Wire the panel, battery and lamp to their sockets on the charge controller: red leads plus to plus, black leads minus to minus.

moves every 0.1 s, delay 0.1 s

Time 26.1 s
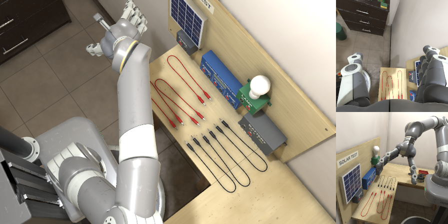C572 R456745396472568568579475557152t500408676i530590678m500590678r470590678e479686251

hold
B495500500
B482500500
B468500500
B462500500
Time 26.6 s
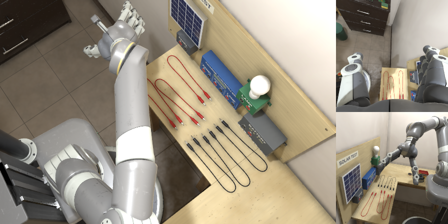C572 R453746394472568568579476557152t500408676i530590678m500590678r470590678e476686249

B466500500
B480500500
hold
hold
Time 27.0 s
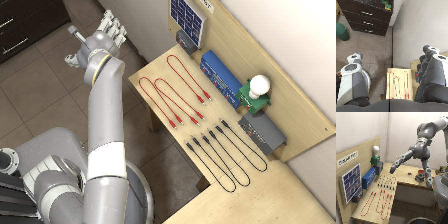C572 R441745387473568568579475556152t500408676i530590678m500590678r470590678e464686242

hold
hold
hold
hold
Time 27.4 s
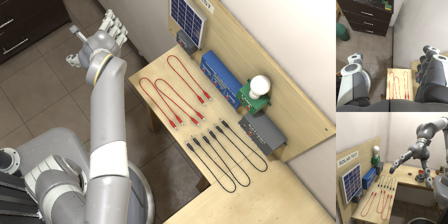C572 R442745387472568568579475557152t500408676i530590678m500590678r470590678e464686243

hold
hold
R500499500
R500495500e500495500
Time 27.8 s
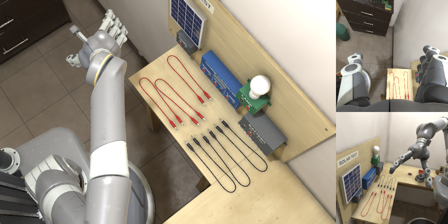C572 R442745388472568568579475557152t500408676i530590678m500590678r470590678e464686243

R500487500e500486500
R500479500e500480500
R500475500e499479500
R500475500e499480499
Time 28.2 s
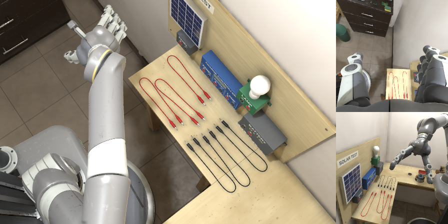C572 R442738388472568568579475557152t500408676i530590678m500590678r470590678e464681242

R500479500e500480500
R500481500e500480500
R500484500e501481500
R500490500e501483501
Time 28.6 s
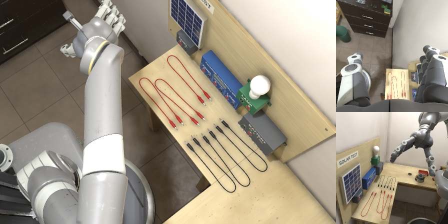C572 R442729388472568568579475557152t500408676i530590678m500590678r470590678e464672242

Re501492500
hold
hold
hold
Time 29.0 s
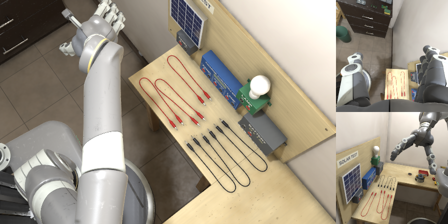C572 R442727388472568568579475557152t500408676i530590678m500590678r470590678e464668243

hold
R500499500i500502499r500502499
Ri500511495r500511495
Ri500517491r500517491
Ri500523487r500523487
Ri500521487r500521487
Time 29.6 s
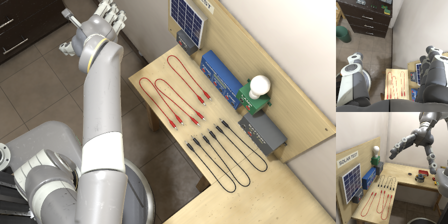C572 R442727388472568568579475557152t500408676i530600674m500590678r470600674e464668243

Ri500518487r500518487
Ri500510492r500510492
hold
hold
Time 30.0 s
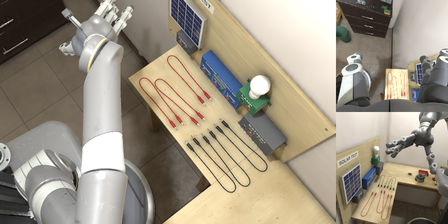C572 R442727388472568568579475557152t500407676i530623658m500590678r470623658e464668243

R510504498500505501500t500508500m500492500
R521509495500511502500t500512500m500488500
R531516487500514503500t500511500m500489500
R538521480499515504500t500509499m500490499
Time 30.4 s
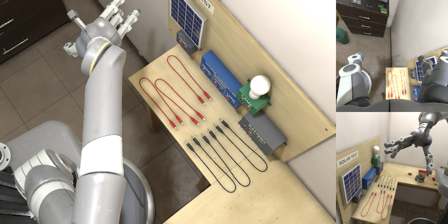C572 R447729387477568570583477550144t500415677i530625657m500582679r470624657e461667240

R541524476499515504500t500507499m500489499
R541525474499515504500t500507500m500489500
R539525473499515505500t500507500m500488500
R538525472498514504500t500507500m500488500
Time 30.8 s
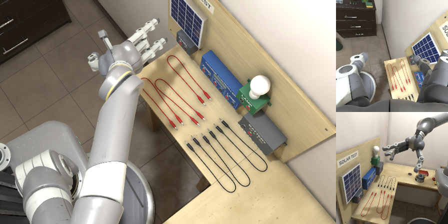C572 R464739377489567573594483530120t500425676i530625657m500568678r470625657e455670231

R538526472498514504500t500508500m500488500
R538527473498514504500t500508499m500488500
R538527472498515503500t500509500m500488498
R537527472498515503500t500509500m500488493
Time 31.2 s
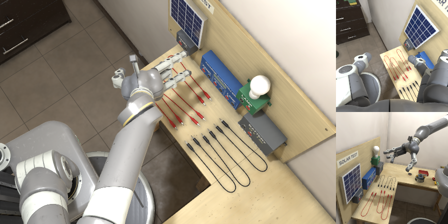C572 R481751364499568574599491509097t500433676i530625657m500554678r470625657e450672225

R535527472498516503500t500510500m500488487
R536528472497517503500t500510500m500488485
R536529472497517502500t500510500m500489490
R535529473497517501500t500510497m500490495
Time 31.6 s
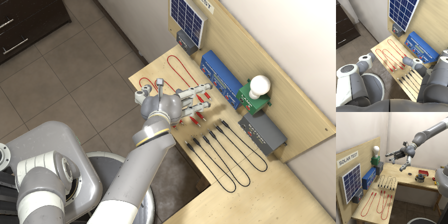C572 R498763351513569571599496486069t500444676i530625657m500536665r470625657e446671225

R534529472497518501500t500512490m500491498
R534529472497519500500t500512485
R534529472497519499500t500511485m500495500
R534530472497519499500t500510490m500496500
